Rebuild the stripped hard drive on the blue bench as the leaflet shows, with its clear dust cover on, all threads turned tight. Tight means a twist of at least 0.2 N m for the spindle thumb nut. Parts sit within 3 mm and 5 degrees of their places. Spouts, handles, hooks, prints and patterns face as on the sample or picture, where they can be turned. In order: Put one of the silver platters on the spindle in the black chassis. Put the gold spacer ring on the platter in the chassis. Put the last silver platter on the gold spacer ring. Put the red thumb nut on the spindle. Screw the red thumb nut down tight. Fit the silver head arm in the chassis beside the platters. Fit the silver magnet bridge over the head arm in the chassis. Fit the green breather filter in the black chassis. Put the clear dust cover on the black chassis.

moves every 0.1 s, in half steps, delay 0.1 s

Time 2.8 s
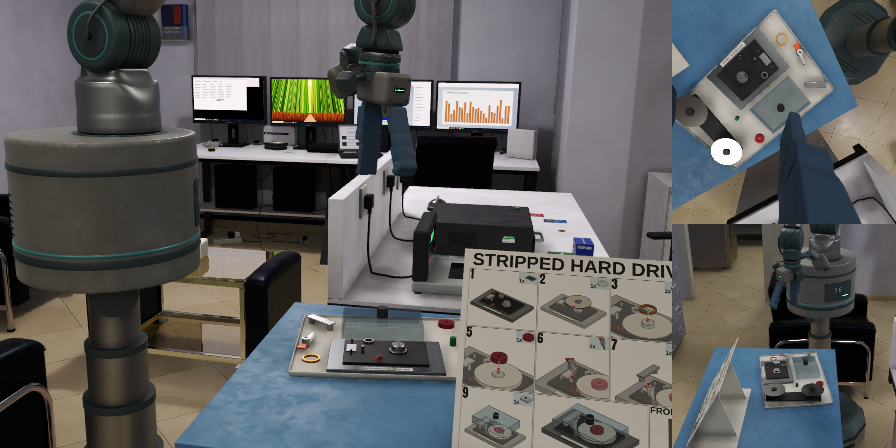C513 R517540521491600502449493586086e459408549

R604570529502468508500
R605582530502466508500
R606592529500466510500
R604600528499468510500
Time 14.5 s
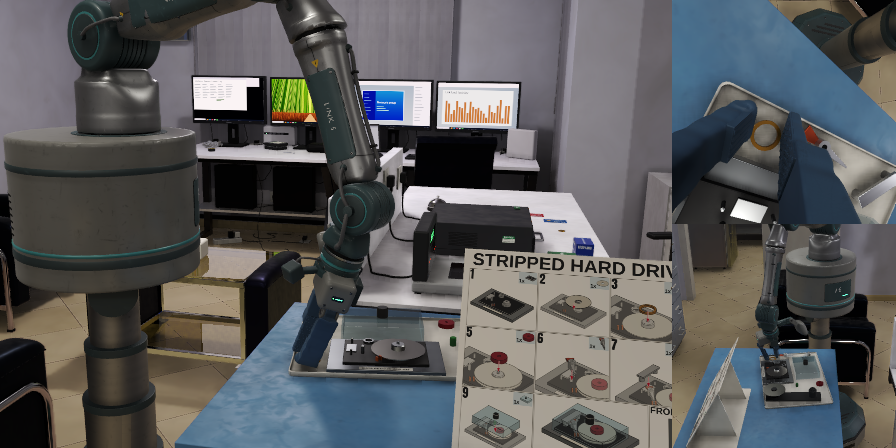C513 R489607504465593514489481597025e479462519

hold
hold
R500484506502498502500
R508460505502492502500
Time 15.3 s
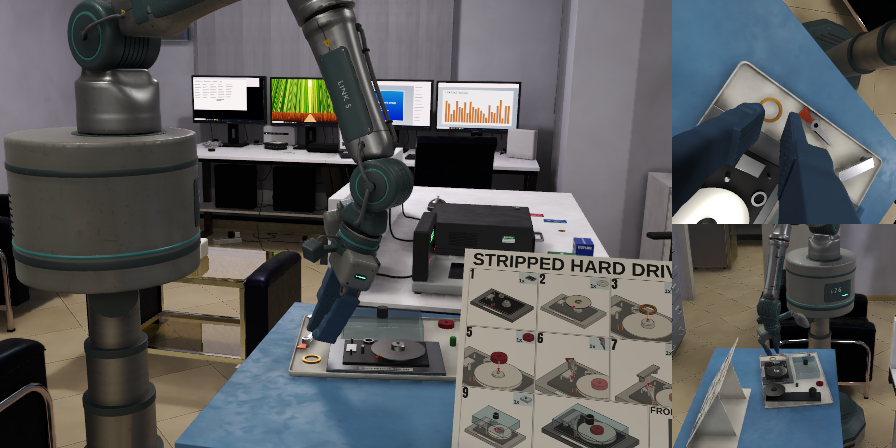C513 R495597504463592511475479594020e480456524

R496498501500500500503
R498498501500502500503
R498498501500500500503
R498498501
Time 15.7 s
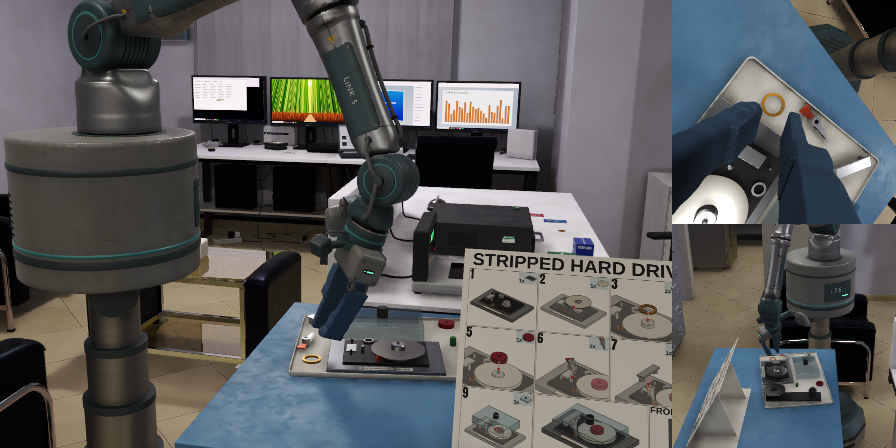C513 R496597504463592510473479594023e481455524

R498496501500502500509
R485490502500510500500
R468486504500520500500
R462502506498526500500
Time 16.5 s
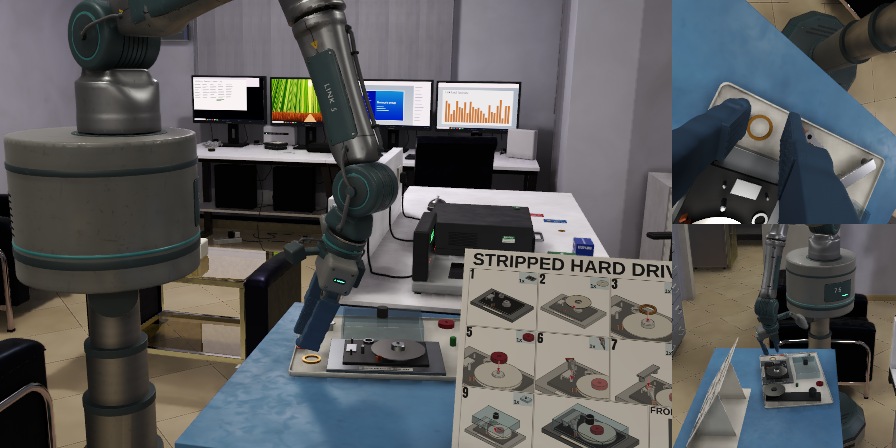C513 R489602505465592517491479597032e478458519

hold
R498498502
hold
hold
R498504500
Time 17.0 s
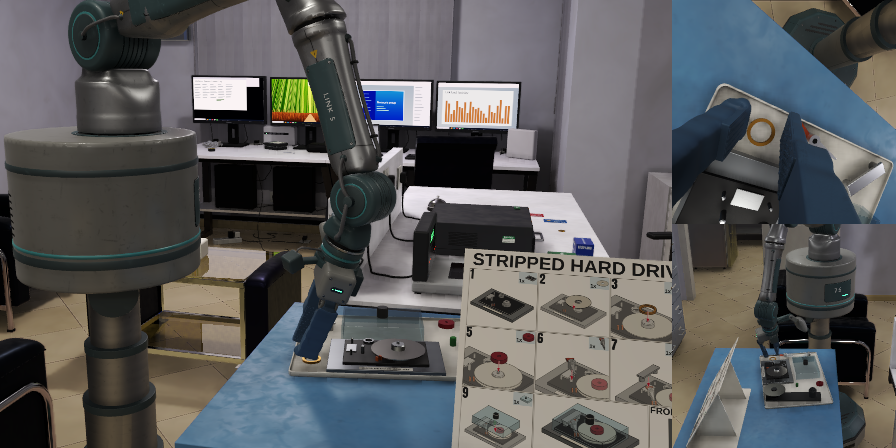C513 R489603505465592516491479597032e478458519

R500512500
R498514502
R498510502
R498510500
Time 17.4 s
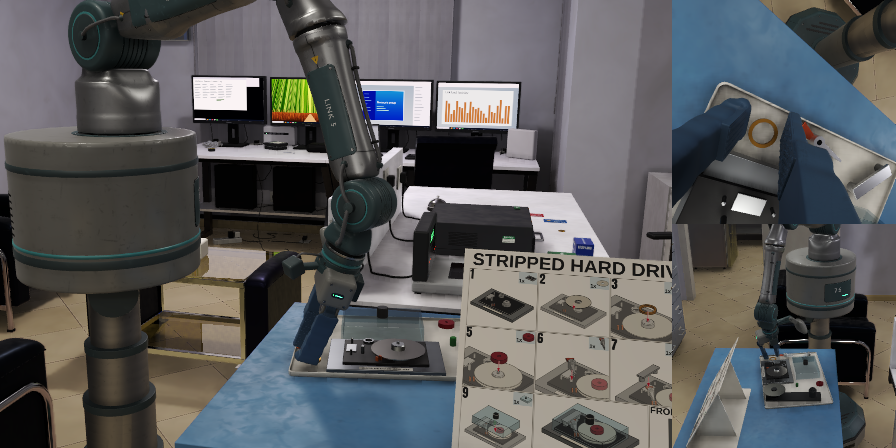C513 R489606505465592517491479597032e479461519

R498514498
R498512500
hold
hold
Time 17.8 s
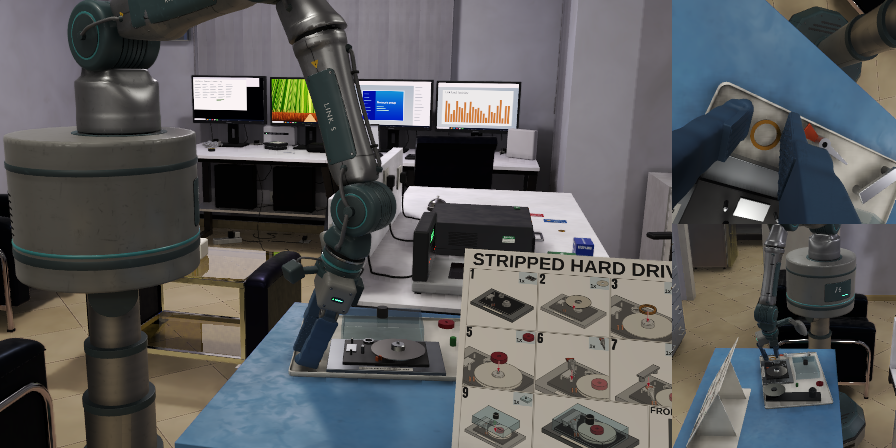C513 R489607504465592516492480598030e479462519

R498510502504498500492
hold
R496510504
hold
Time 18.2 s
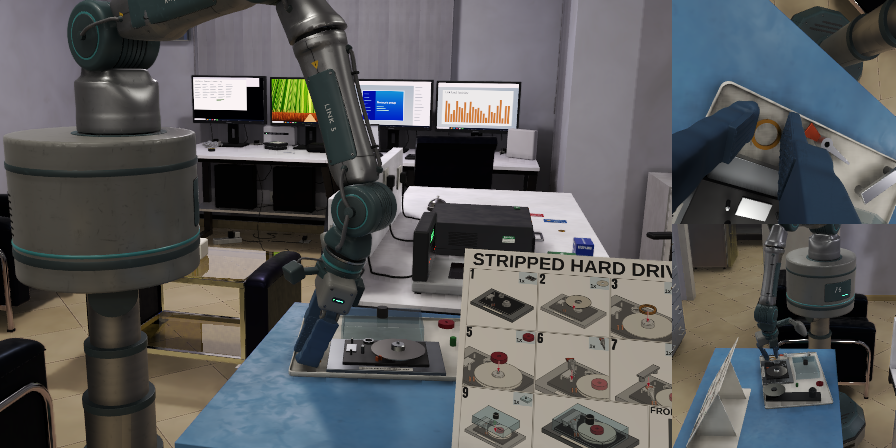C513 R489607504465592515491480598024e479462519

R496508506502500500500
R496508506502500500496
hold
hold
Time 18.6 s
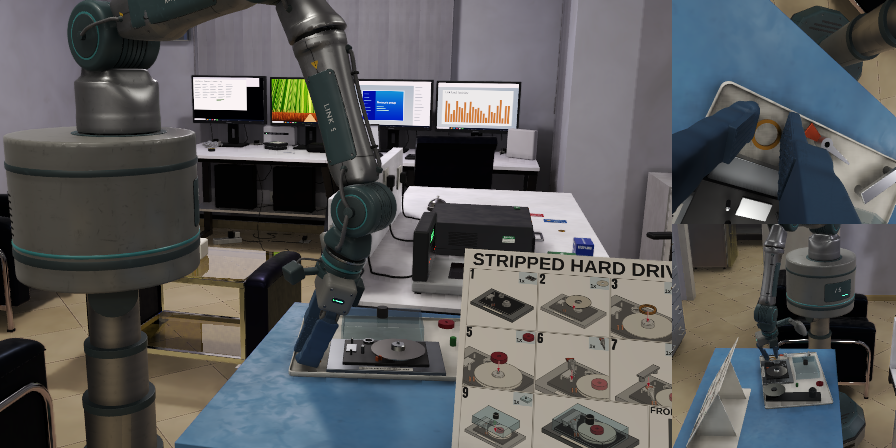C513 R489607504466593516491480598024e479462519

R494502506516500503492
R494496504530500504500
R494496504538500504500
R496490500540500503504
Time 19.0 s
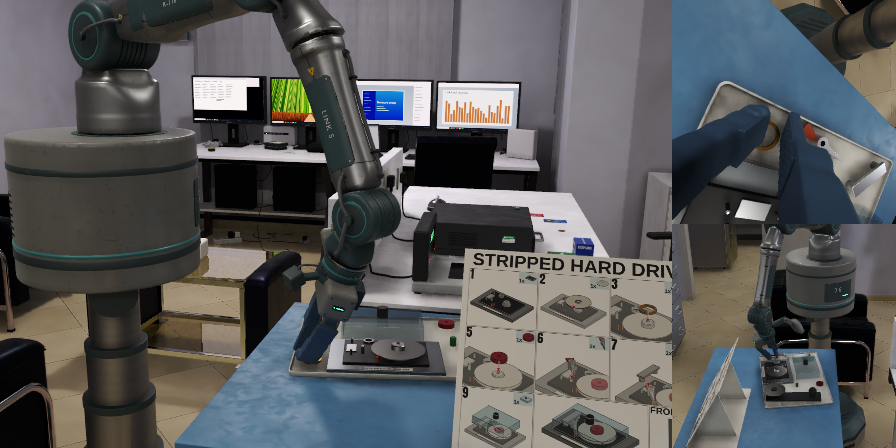C513 R489606504464589528492467594015e477465516

R496488500542500503500
R496492500530500502500
R496496502514500502500
hold
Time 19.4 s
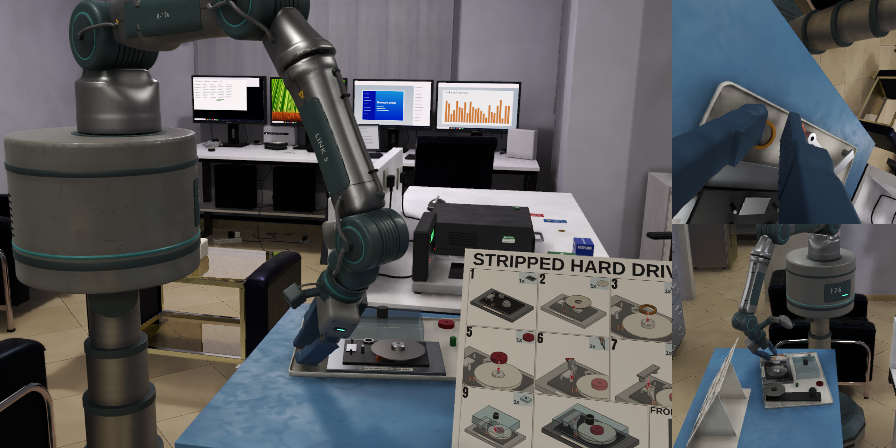C513 R489604504463579549492445583018e474475509

hold
R498498502
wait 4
R498492500
R498486500498500498514
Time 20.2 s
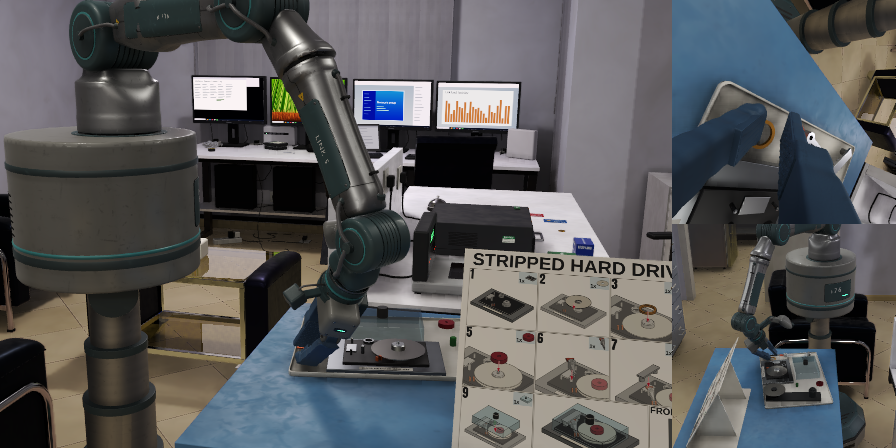C513 R489604504462578549493444583018e474476509

R498486502486498498500
R496490504472498497500
R498494506464496496500
R498498504464496496500
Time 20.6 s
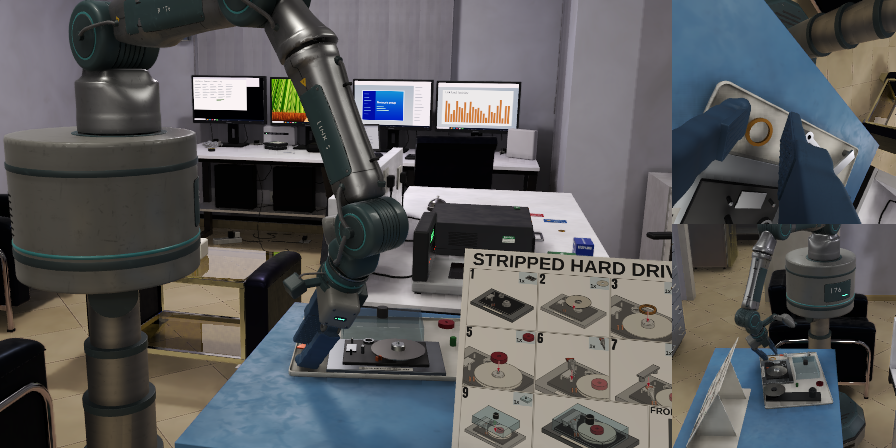C513 R489603504463584540491453588032e475469512

R500500502466496497500
R500500502472498497500
R500500502484498497500
hold
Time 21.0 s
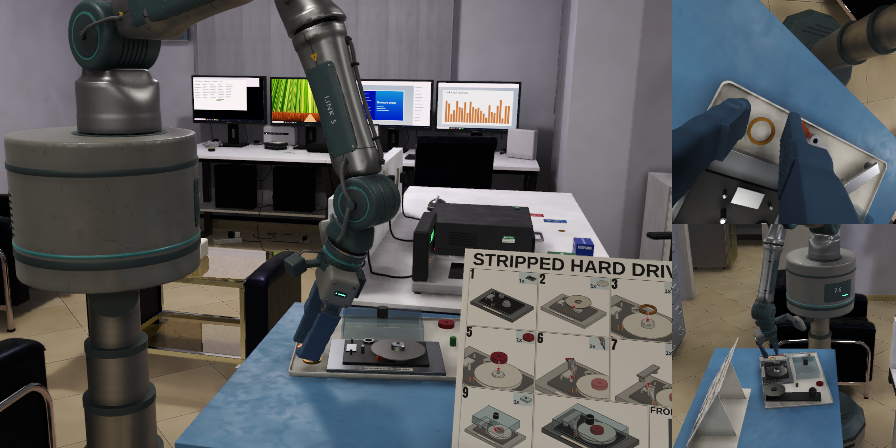C513 R489603504465592516488478597032e478459520

hold
hold
R494504501
R494512501
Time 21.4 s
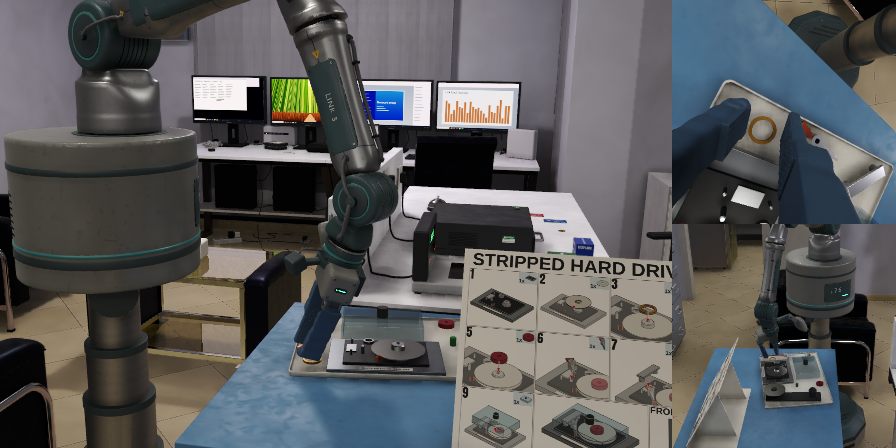C513 R489603504465592515487479597032e478459520

R496512500
R498510500
R496512500
R494516499
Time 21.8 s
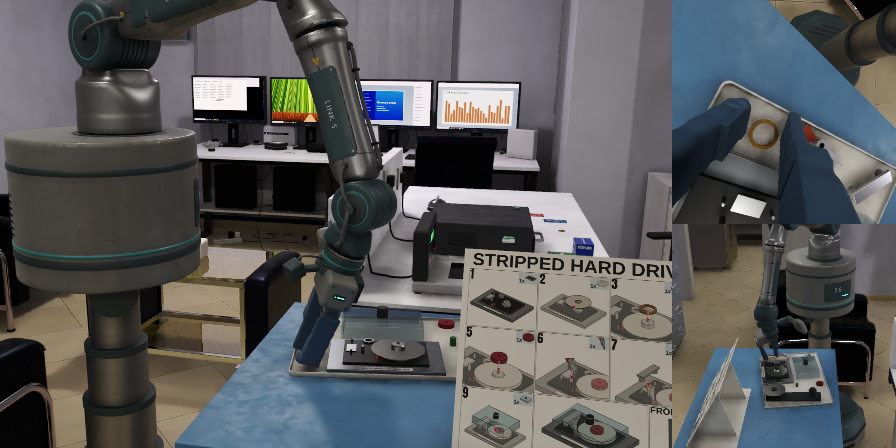C513 R489606504465592516487479597032e479461519

R494514501
hold
hold
R496512504502502502490
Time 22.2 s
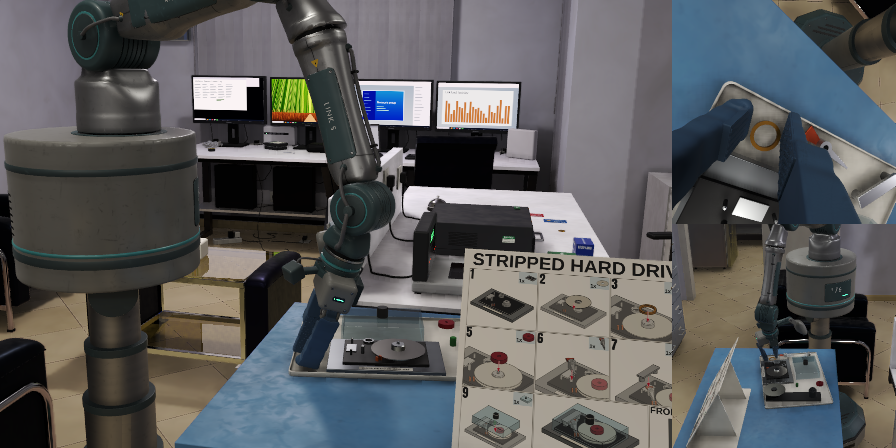C513 R489607504465593514487481597030e479462519

hold
hold
hold
R492510505506498501500
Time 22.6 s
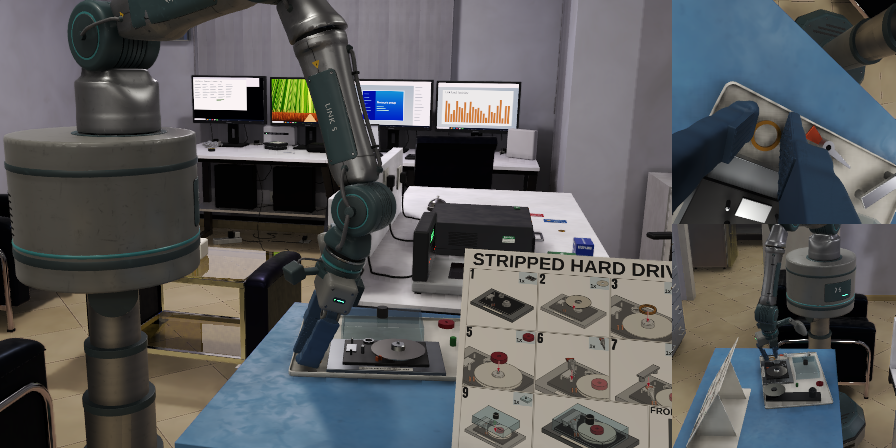C513 R489607503465593514488481597025e479462519

R492508505516498503493
R491506505528500505504
R492506505536500507500
R492504505536498507490
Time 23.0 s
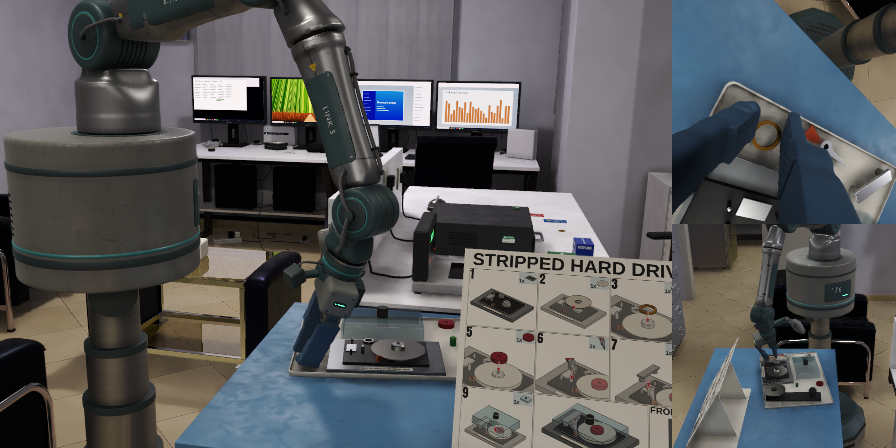C513 R489606503464591523488471595020e477465516

R492500508536494506505
R490498505532488506500
R492498504520490503510
hold
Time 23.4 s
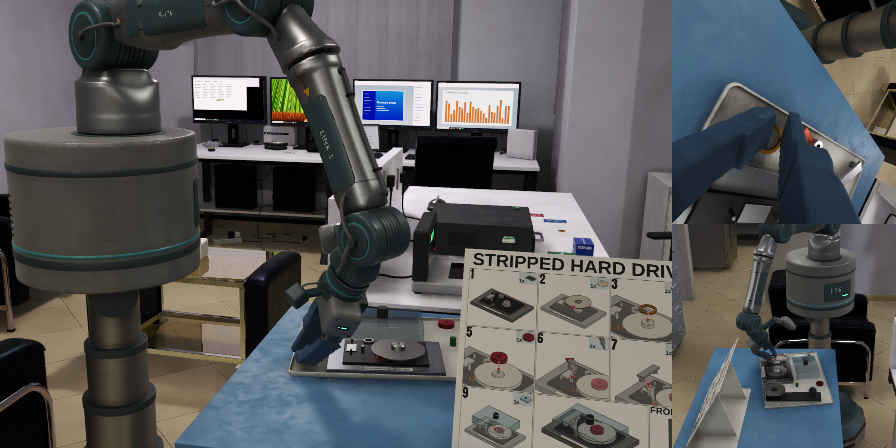C513 R488606503459581542485449585013e475475511

R498500500498502500500
R498500502
hold
hold
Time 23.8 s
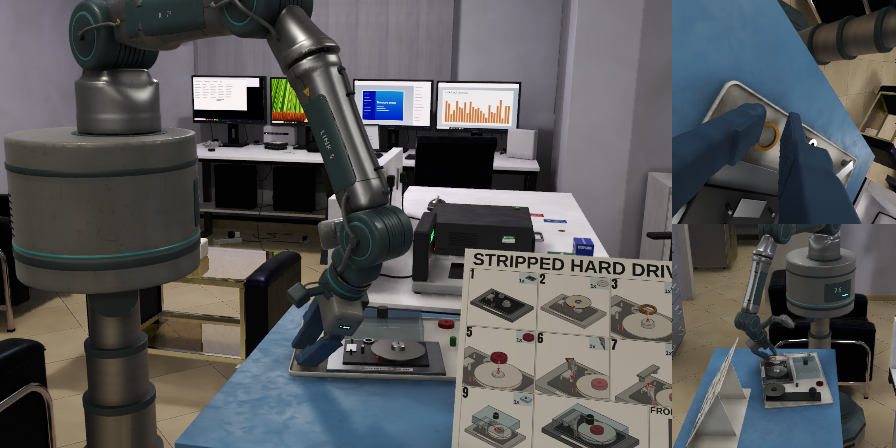C513 R489605503459581543484448584019e475475511

hold
R496494502
R496490502498500500513
R498488502484500495500
R498490506473500490500
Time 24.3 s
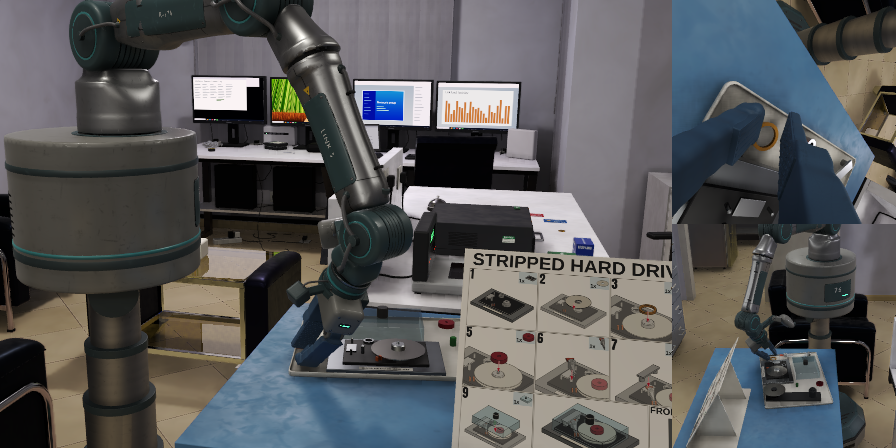C513 R488604503459581542485448584020e475474511

R499490510465500487500
R499496510465500487500
R499500506467500488500
R498502504473502490500
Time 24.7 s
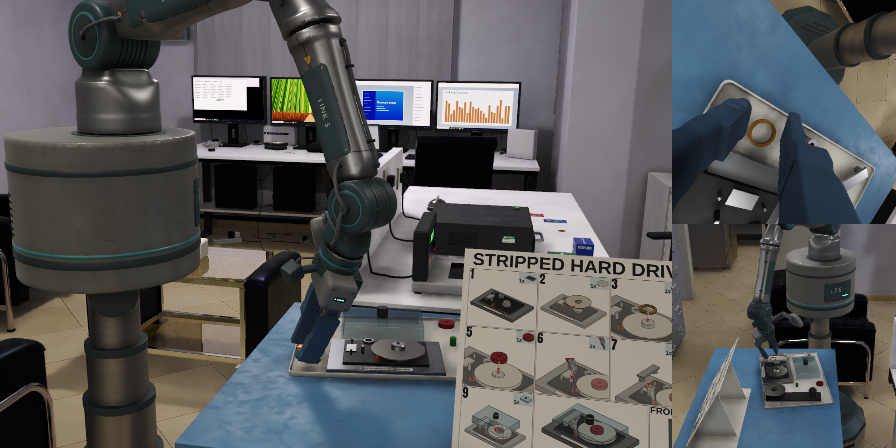C513 R488603504466592522481471594032e477460517

R497500504485502494500
R498496502494500497500
R498496502
hold
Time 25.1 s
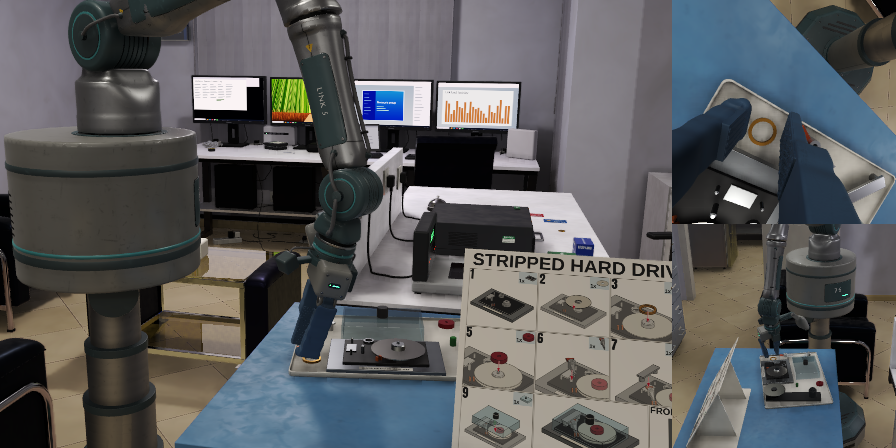C513 R488604505471595510481484597032e478455520

R498498502
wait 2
R498500500
hold
R498498502
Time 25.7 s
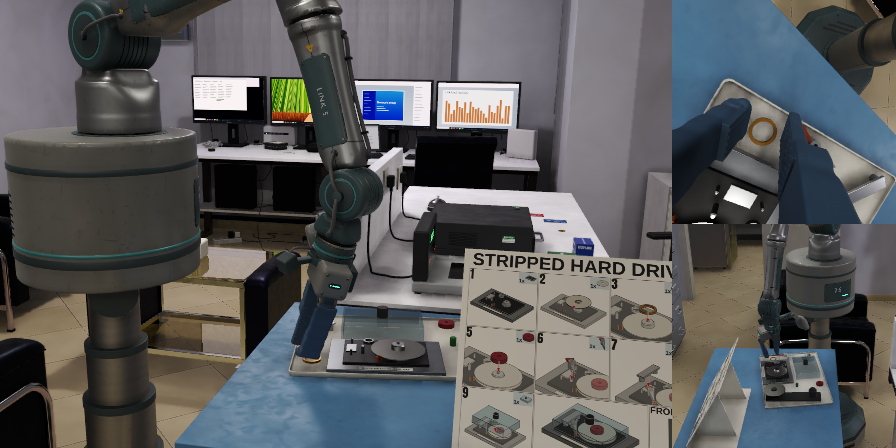C513 R488604505471595510481484597032e478455520

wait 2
R498504502500500502500
R496508501
R496510501500500502500
R496508501
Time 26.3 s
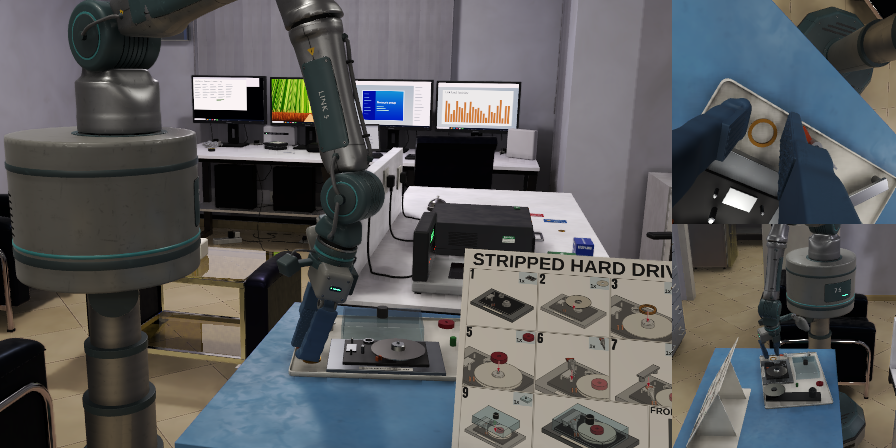C513 R488606505470595510481484597032e478457520

R498512502502500500500
R498516500506500501491
R496518499506500503500
R493522503
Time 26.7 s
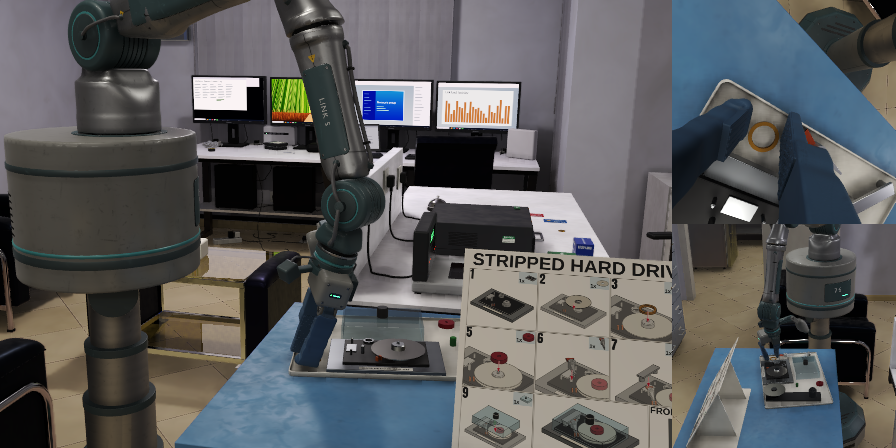C513 R488607504469594511481483597030e478459519

R493520507504498503496
hold
hold
R491514505512494504500
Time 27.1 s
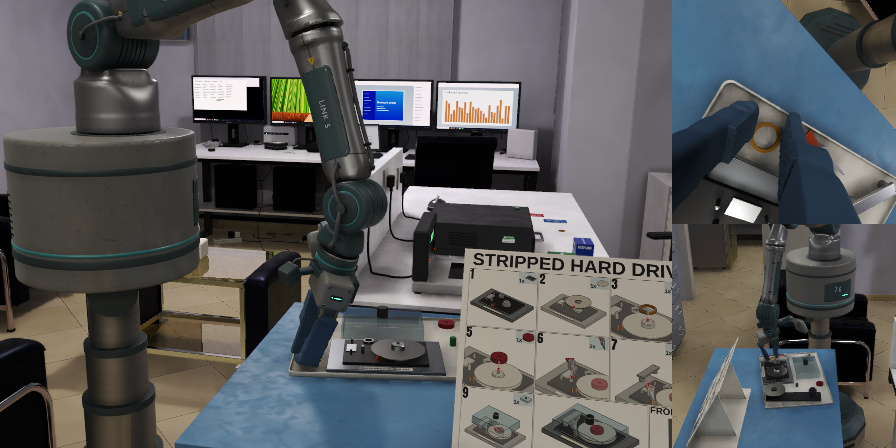C513 R488607504469594512481482596025e478460519

R490508500521486507500
R484506497527472510500
R481506494524462511500
R479506493522452511500
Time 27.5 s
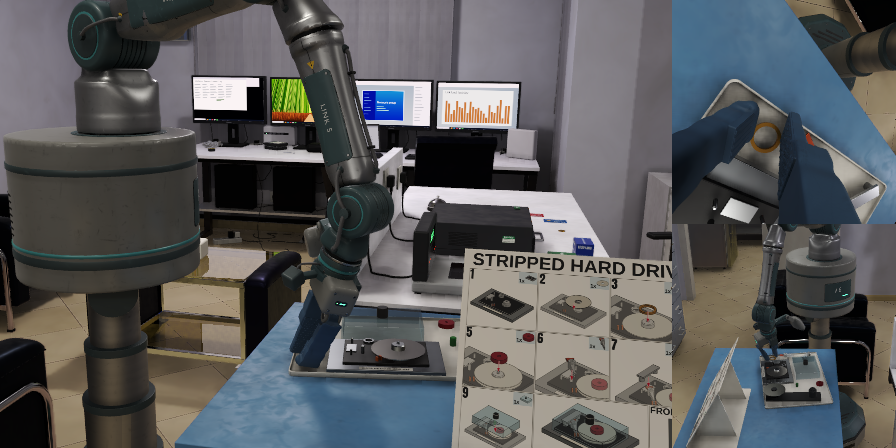C513 R487607503464591518472470591025e478463517

R480506492521446513500
R480508490517442516500
R483508489514440516500
R487510491512438515500
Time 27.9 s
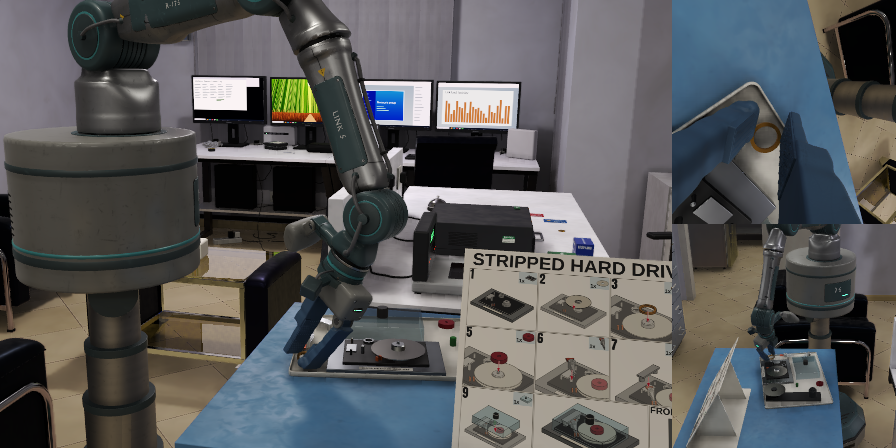C513 R485605500452586514443457570025e480467519

R489510491510436513500
R490512493506438508500
R491512495505440506500
R492514498504446507500
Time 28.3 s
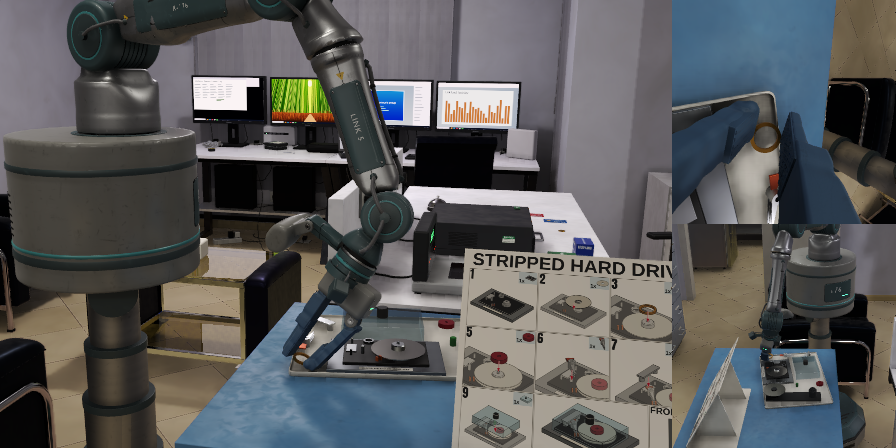C513 R484605496445583494422451539025e484467524

R491514500505454506500
R490514506503470503500
R488514510503488501500
hold
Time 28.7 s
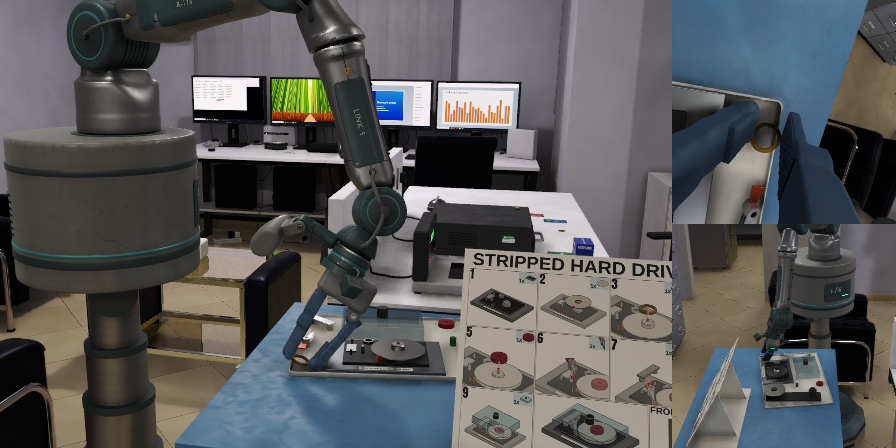C513 R485605493450583477414452514025e485464528

hold
R491508506503498503500
R495502503501498502500
R496496501
R498490501498500501500
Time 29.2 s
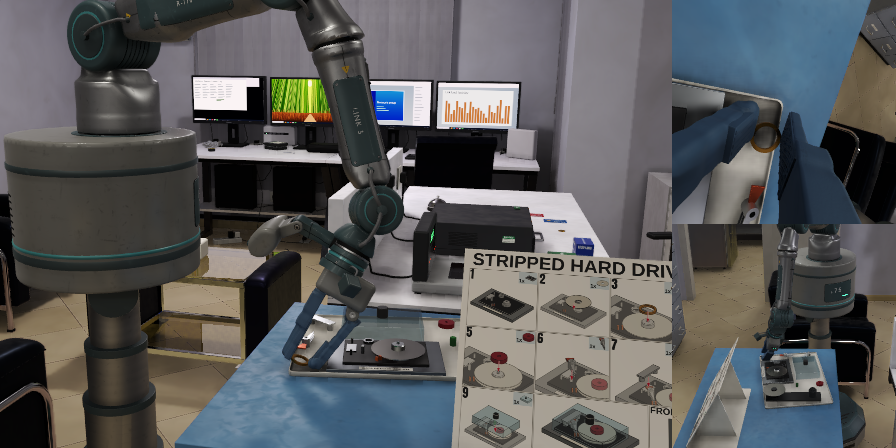C513 R484605494450584477413452514025e485463528

hold
R498494501500500500500
hold
hold
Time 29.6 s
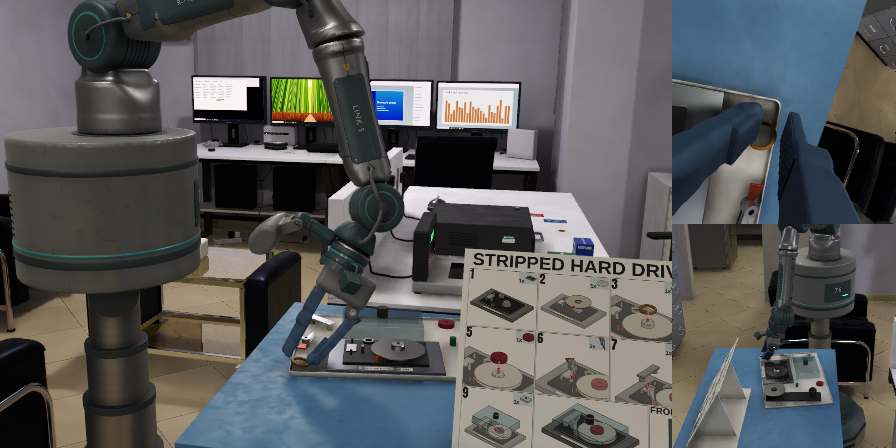C513 R484604493450583476413452514021e485463528

R499478502499502498500
R497462503499508496511
R498468507496526493500
R498484509492546488500
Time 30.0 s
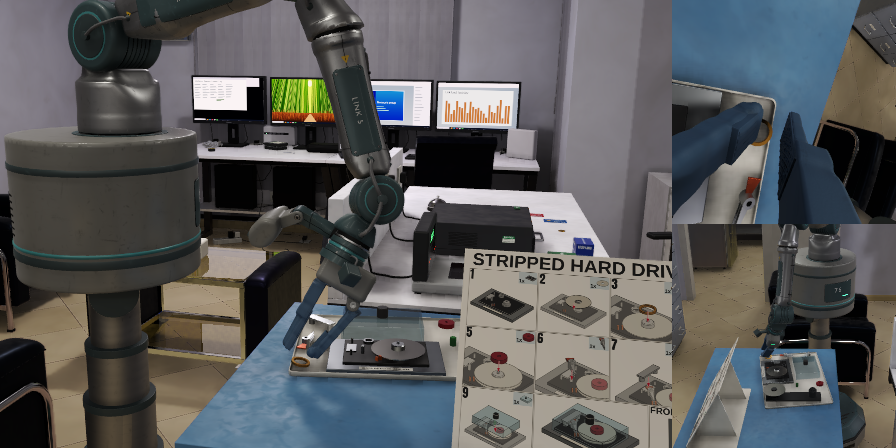C513 R484600494451584477413453516021e484459528

R500496513489560483500
R502498514486568480500
R505500516487572482500
R504500515488574482500
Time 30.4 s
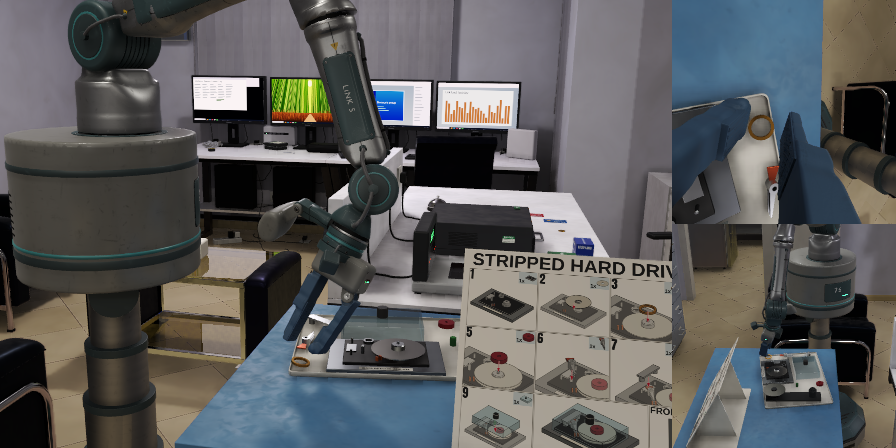C513 R485598496455589492427468560032e480455524

R505502513488574483500
R506500512489574485500
R508500511487574486500
R509498510487574489500
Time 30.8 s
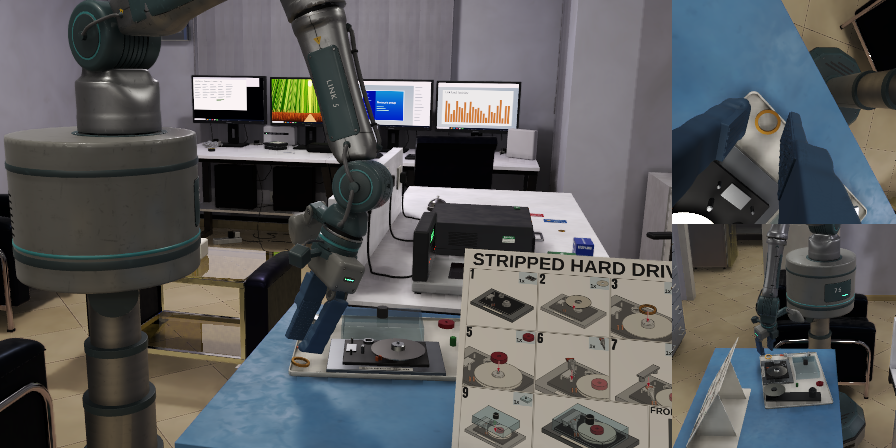C513 R487599499463593505462480590032e477454521

R508500508488574491500
R509500507489576493500
R508500506490576494500
R507498505491576496500
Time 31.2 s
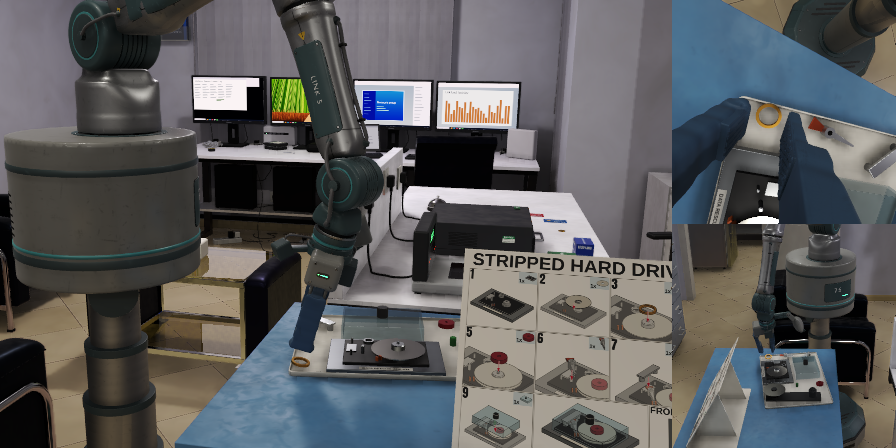C513 R489600500474596513516491598032e474452518

R508498504491574497500
R507498501493574499500
R507498500494576502500
R506498500496576504500
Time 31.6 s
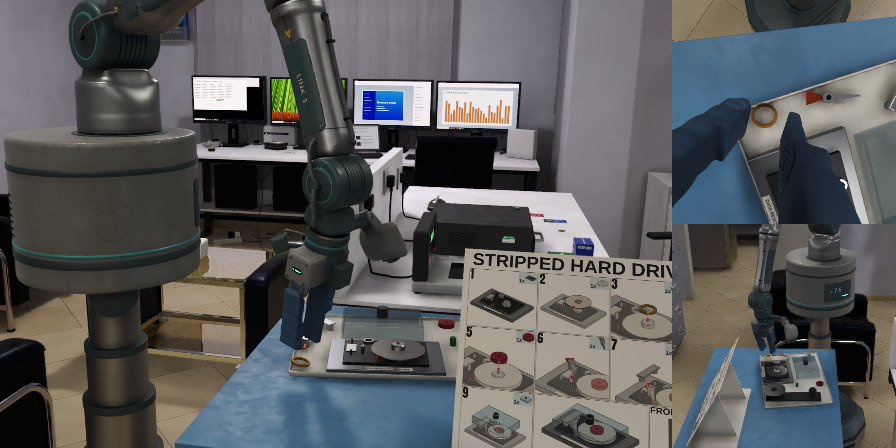C513 R491600501484597518567497574032e472451515

R504502498498574506500
R502506497499570506500
R501510498500554504500
R500510500499536502500
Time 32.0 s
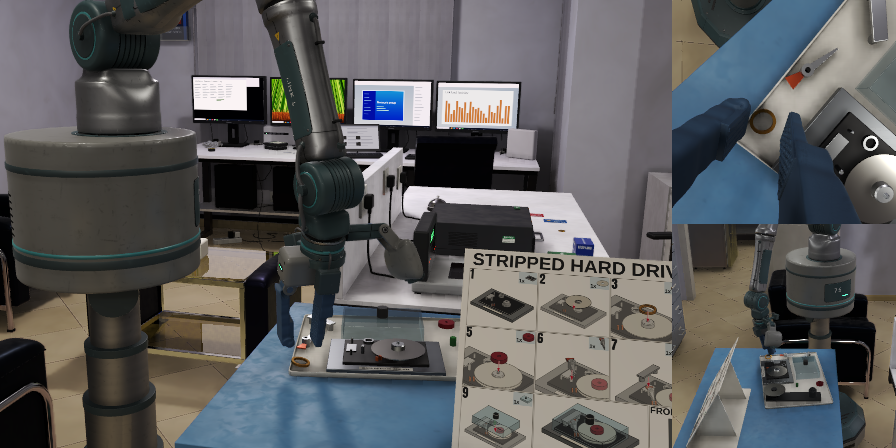C513 R493601500491597523596502528032e470452513

R498506502500518502500
hold
hold
R498506502497506492500
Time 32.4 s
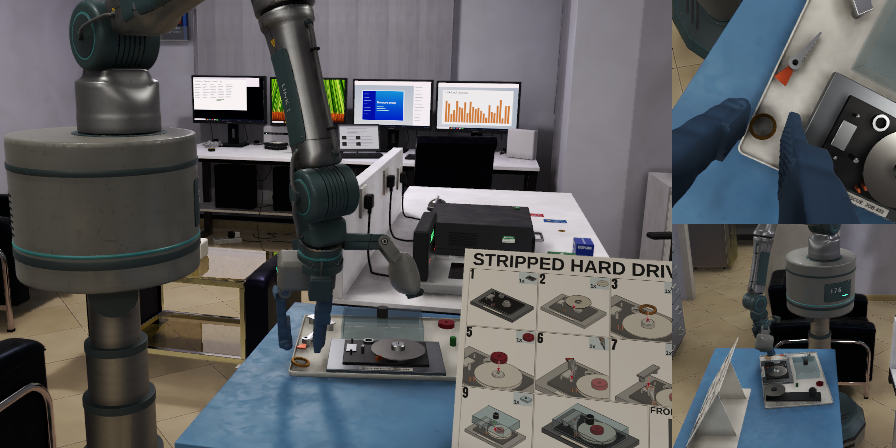C513 R493603500493597524599504510032e469453512

R496516503496512487500
R492518501497510490500
R492516501
R494512502
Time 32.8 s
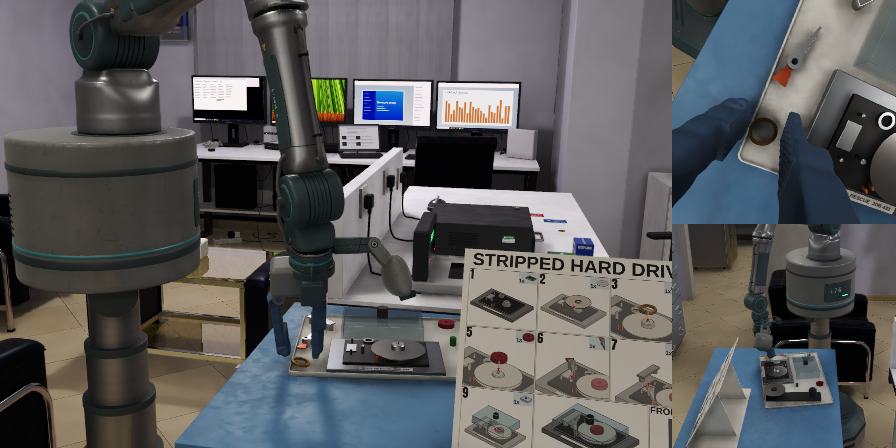C513 R492606500501598522600498505032e468454510

R494506502
hold
hold
R498498502500500500491
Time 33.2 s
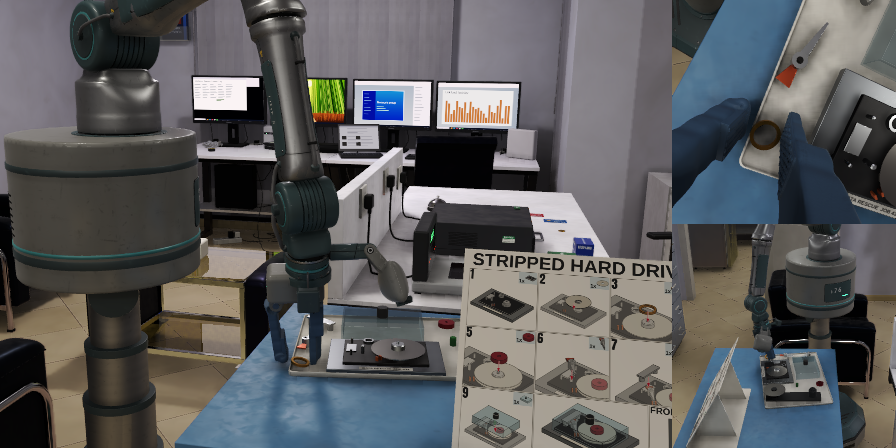C513 R492608500501598522600498504032e468456509

hold
hold
hold
hold
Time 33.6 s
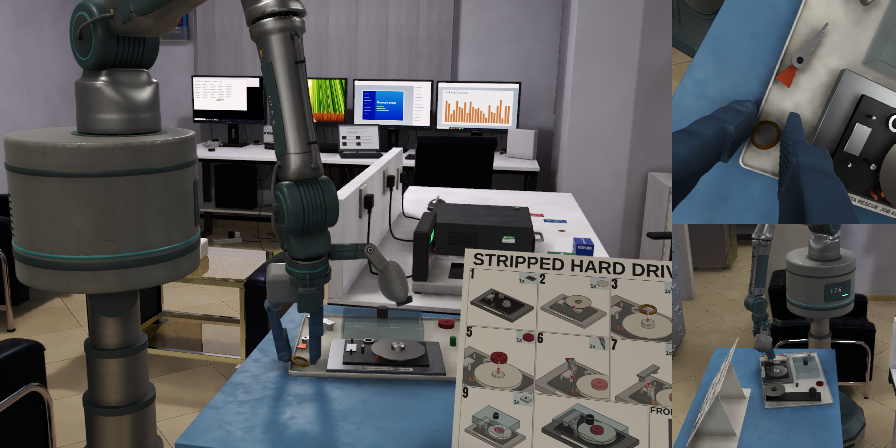C513 R492607500501598522600498504026e468455509

R496500502
hold
hold
R498502502500500498505
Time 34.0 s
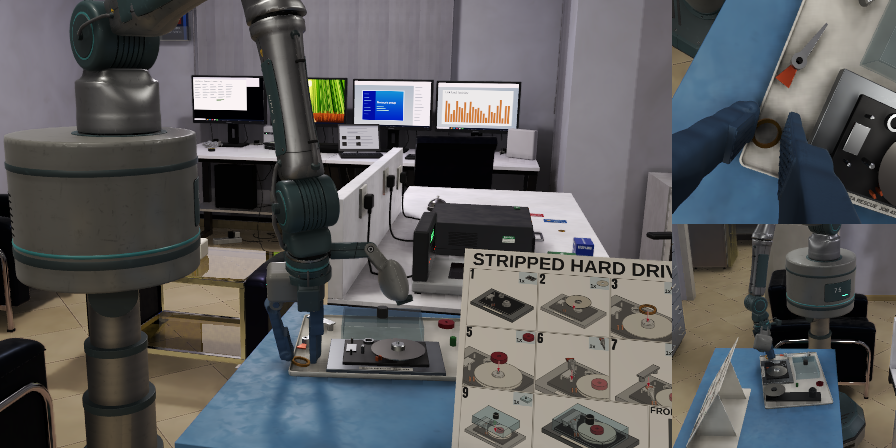C513 R492607500501598522600498504024e468455509

hold
R498502502500500498500
hold
hold
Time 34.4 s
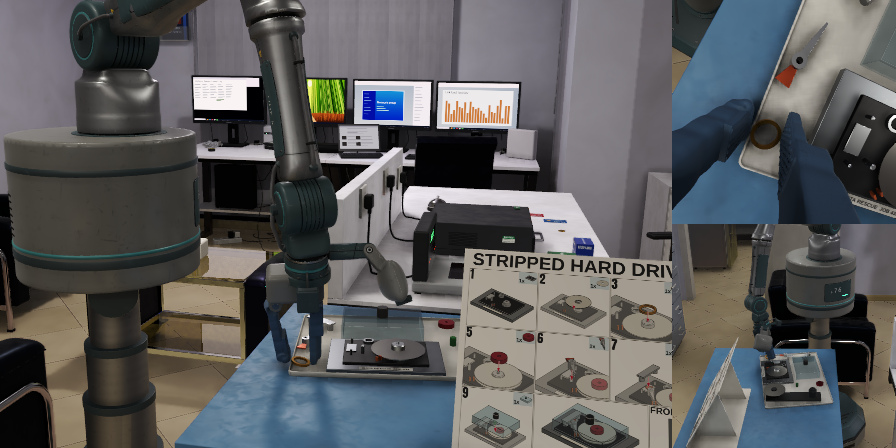C513 R492608501502598522600497504029e468456509

hold
R498498502500500500494
hold
hold
hold
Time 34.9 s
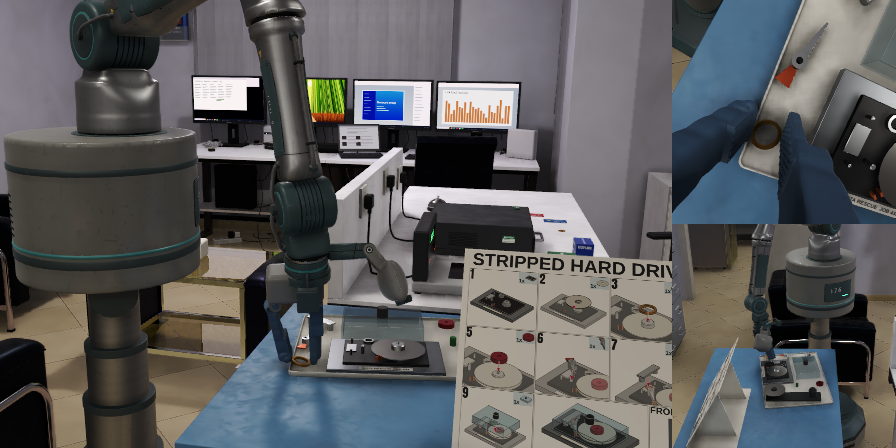C513 R492608501502598522600497504026e468456509

hold
R496498502500500500496
hold
hold
hold
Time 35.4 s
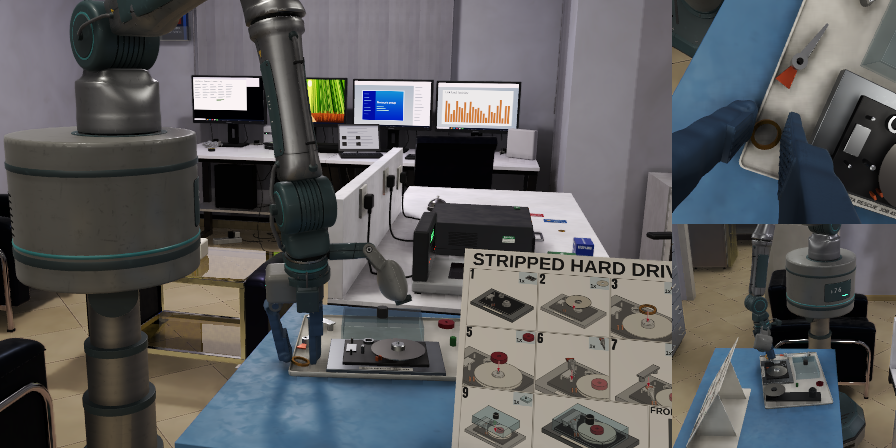C513 R492607501502598522600497504026e468455509

R500480502
R506460502500496498500
R528446505500482494500
R548446510500470492500
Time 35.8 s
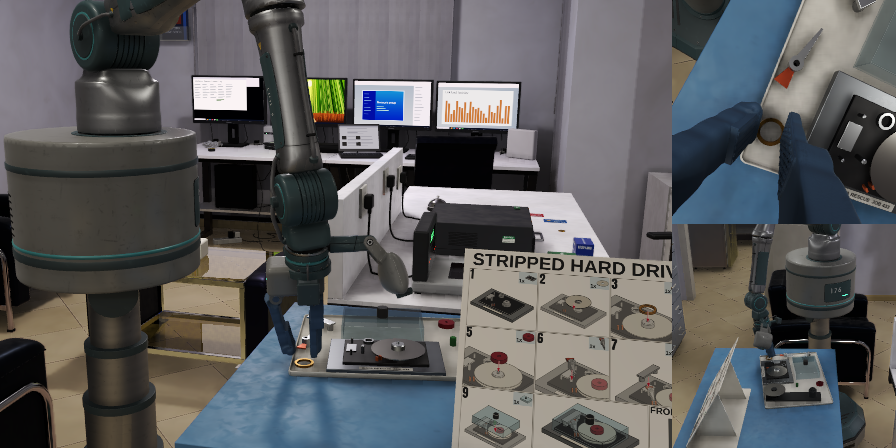C513 R492604501502598522600496505022e467452510

R536466507501476494500
R512488504
hold
R496496501500500500514
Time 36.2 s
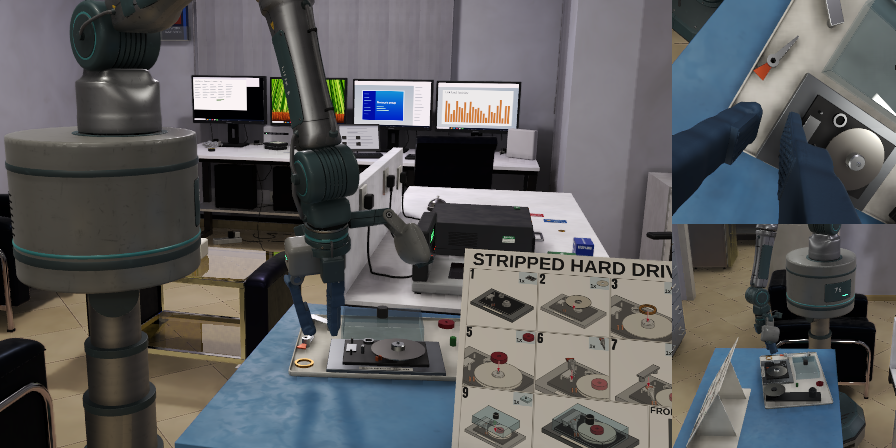C513 R499597502503597523598493520022e469448514

R496488501499490496500
R496480501498478491500
R494482501495460485500
R491488502493442480500
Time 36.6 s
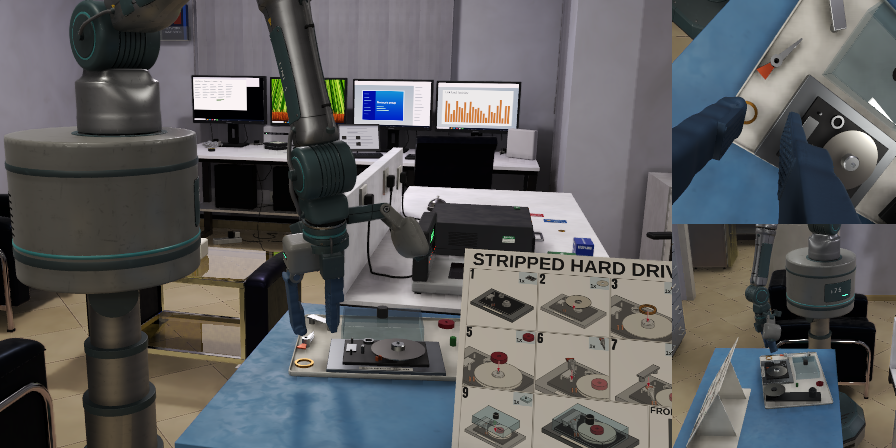C513 R499595502504597522595490528036e468445514

R489494502491432478500
R486496502491428478500
R486502500489428476500
R486506499488428477500
